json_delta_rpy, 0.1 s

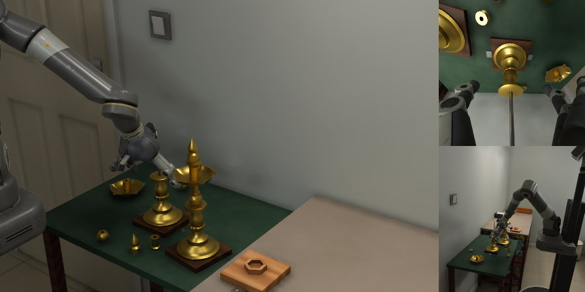R 540 -58 167, 42 7 -91, -5 100 5, 133, tips 0 -80 176, 30 124 157, 0 76 178, -30 125 157. Base. Camera -630 -1249 1002, 71 57 -41, 62 -79 -3

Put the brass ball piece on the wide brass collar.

{"arm": {"position": {"x": -10.9, "y": 0.0, "z": -0.8}, "rotation": {"roll": -0.4, "pitch": 0.1, "yaw": 3.3}, "grip": 0.76, "thumb": {"thumb_x": 0.0, "thumb_y": 1.0, "thumb_z": -0.2}, "middle": {"middle_x": 0.0, "middle_y": -3.6, "middle_z": 0.6}}}
